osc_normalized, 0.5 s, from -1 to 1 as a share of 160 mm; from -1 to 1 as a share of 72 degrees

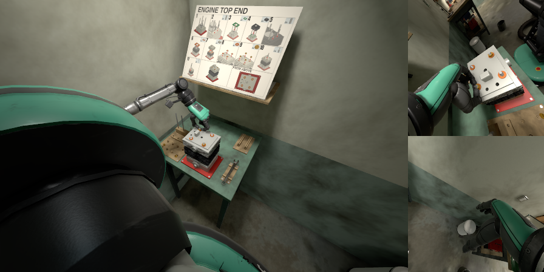R 378 -440 493, 0 0 -100, 100 0 0, 96, tips 15 -12 123, 21 106 124, 4 106 125, -13 107 122, -28 104 102. L 412 408 184, 1 0 -100, -24 97 0, 2, tips 17 -34 106, 18 -58 108, 6 -45 63, -10 -42 56, -22 -41 51. Base. Head 43 45. Camera 64 56 640, 51 48 -71, 68 -73 -1

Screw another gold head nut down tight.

[0.000, 0.000, 0.000, 0.000, 0.000, 0.000, -1.00, 0.000, 0.000, 0.000, 0.000, 0.000, 0.000, 0.000, 0.000, 0.000, 0.000, 0.000, 0.000, 0.000, 0.000, 0.000, -0.001, -0.016, 0.007, -0.005, 0.000, -0.396, 1.00, 0.000, 0.000, 0.000, 0.000, 0.000, 0.000, 0.000, 0.000, 0.000, 0.000, 0.000, 0.000, 0.000, 0.000, 0.000, 0.000, 0.000, 0.000, 0.000, 0.000]
